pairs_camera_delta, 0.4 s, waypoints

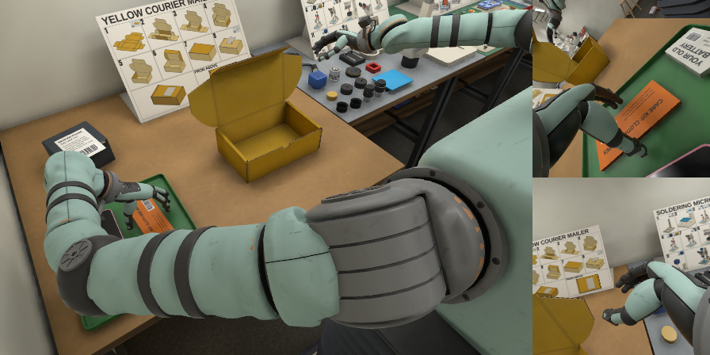R 146 -342 971, -84 46 29, -16 -71 69, 40, tips 12 13 104, 18 65 106, 3 66 105. L -260 85 783, 1 70 72, -79 44 -42, 74, tips 12 4 105, 18 -82 105, 3 -82 105. Base. Camera 647, 0 -69 -72

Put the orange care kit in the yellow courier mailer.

R: position x=+0 y=+0 z=+0 rotation rx=+0.1 ry=-0.1 rz=+0.1 grip=-1 thumb thumb_x=+0 thumb_y=+0 thumb_z=+0 index index_x=+0 index_y=+0 index_z=+0 middle middle_x=+0 middle_y=-1 middle_z=+0 | L: position x=+0 y=+6 z=+5 rotation rx=+0.0 ry=-0.2 rz=+0.1 grip=-1 thumb thumb_x=+0 thumb_y=+0 thumb_z=+0 index index_x=+0 index_y=+0 index_z=+0 middle middle_x=+0 middle_y=+1 middle_z=+0 | base forward=+0 left=+0 turn_left=+0.0
